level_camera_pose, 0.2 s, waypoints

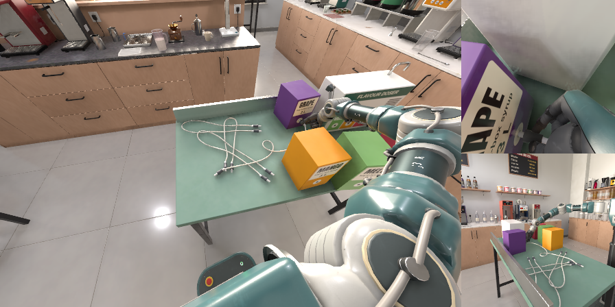R 388 553 628, -58 70 42, 82 51 27, 1, tips 12 37 124, 16 60 125, 6 45 63, -10 43 56, -22 42 51. Base. Camera 611, 0 80 61, 100 0 0
R597638407442570542582551527001t500500500i500500500m500500500r500500500l500500500 B500500500

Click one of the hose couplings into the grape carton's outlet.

R597638407441570541581551529000t510528487i505471486r500499500l501500500 B500500501
